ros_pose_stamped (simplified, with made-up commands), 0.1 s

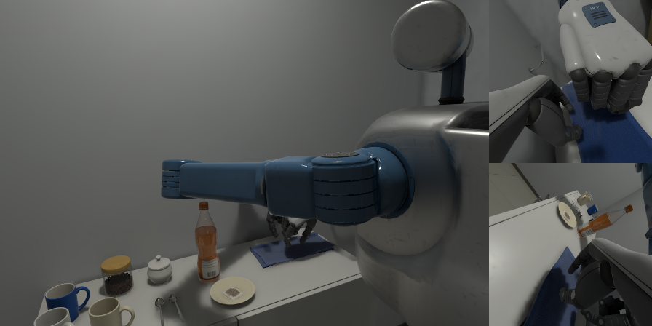R 627 2 65, 34 1 -94, -1 100 0, 24, tips 21 35 176, 22 99 178, 9 61 106, -14 57 94, -31 55 84. L 730 3 65, -6 -1 -100, -1 100 -1, 24, tips 21 -35 176, 22 -98 178, 9 -62 106, -14 -57 94, -30 -56 85. Camera -350 626 636, 90 -39 -21, -40 -91 -5
right_pose: {position: {x: 0.6275, y: 0.0015, z: 0.0653}, orientation: {x: -0.006, y: 0.985, z: 0.003, w: 0.170}}
right_gripper: {position: 0.0240}
right_thumb: {thumb_x: 0.0213, thumb_y: 0.0347, thumb_z: 0.1764}
right_index: {index_x: 0.0217, index_y: 0.0988, index_z: 0.1780}
right_middle: {middle_x: 0.0091, middle_y: 0.0613, middle_z: 0.1055}
right_ring: {ring_x: -0.0141, ring_y: 0.0568, ring_z: 0.0940}
right_little: {little_x: -0.0306, little_y: 0.0554, little_z: 0.0843}
left_pose: {position: {x: 0.7302, y: 0.0025, z: 0.0650}, orientation: {x: 0.007, y: -0.999, z: 0.003, w: 0.031}}
left_gripper: {position: 0.0243}
left_thumb: {thumb_x: 0.0215, thumb_y: -0.0346, thumb_z: 0.1764}
left_index: {index_x: 0.0216, index_y: -0.0985, index_z: 0.1781}
left_middle: {middle_x: 0.0091, middle_y: -0.0619, middle_z: 0.1057}
left_ring: {ring_x: -0.0140, ring_y: -0.0568, ring_z: 0.0936}
left_little: {little_x: -0.0305, little_y: -0.0556, little_z: 0.0846}

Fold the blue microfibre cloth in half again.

right_pose: {position: {x: 0.6274, y: 0.0010, z: 0.0611}, orientation: {x: -0.003, y: 0.985, z: 0.004, w: 0.170}}
right_gripper: {position: 0.0239}
right_thumb: {thumb_x: 0.0211, thumb_y: 0.0345, thumb_z: 0.1764}
right_index: {index_x: 0.0211, index_y: 0.0987, index_z: 0.1778}
right_middle: {middle_x: 0.0090, middle_y: 0.0615, middle_z: 0.1058}
right_ring: {ring_x: -0.0143, ring_y: 0.0575, ring_z: 0.0933}
right_little: {little_x: -0.0297, little_y: 0.0554, little_z: 0.0838}
left_pose: {position: {x: 0.7300, y: 0.0018, z: 0.0608}, orientation: {x: 0.009, y: -0.999, z: 0.004, w: 0.031}}
left_gripper: {position: 0.0240}
left_thumb: {thumb_x: 0.0215, thumb_y: -0.0339, thumb_z: 0.1763}
left_index: {index_x: 0.0212, index_y: -0.0984, index_z: 0.1779}
left_middle: {middle_x: 0.0090, middle_y: -0.0621, middle_z: 0.1060}
left_ring: {ring_x: -0.0144, ring_y: -0.0571, ring_z: 0.0928}
left_little: {little_x: -0.0297, little_y: -0.0557, little_z: 0.0842}
